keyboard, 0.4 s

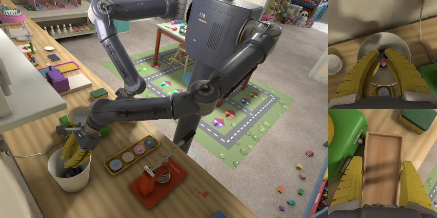R -163 755 836, -46 87 17, 34 0 94, 95. L -247 663 420, -48 81 -33, -58 -1 81, 15. Camera 1542, 10 65 76, 99 -15 0

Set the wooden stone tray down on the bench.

R> x11 L> a12 f33 s9 x5
